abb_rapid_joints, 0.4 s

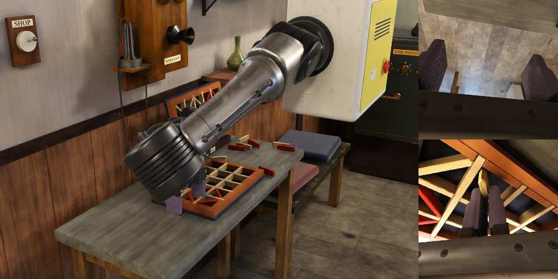R joints 52 17 -85 91 53 -84 29, 441 -13 53, 0 0 -100, 71 -70 0, 7. L joints 20 72 -58 140 51 -82 65, 260 300 139, 0 -1 -100, 1 -100 1, 94. Torso joints 347. Camera -315 1119 668, 49 -80 -35, -85 -53 -1
T_ROB_R: MoveAbsJ [51.7,17.1,-85.2,90.8,53.4,-84.0,28.9], vmax, fine, tool0;
T_ROB_R: g_MoveTo 6.5;
T_ROB_L: MoveAbsJ [20.1,71.6,-57.7,140.1,51.3,-81.7,65.5], vmax, fine, tool0;
T_ROB_L: g_MoveTo 93.9;
Set_torso [346.8];

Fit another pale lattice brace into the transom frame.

T_ROB_R: MoveAbsJ [50.7,16.9,-85.5,89.2,52.6,-82.1,27.7], vmax, fine, tool0;
T_ROB_R: g_MoveTo 0.0;
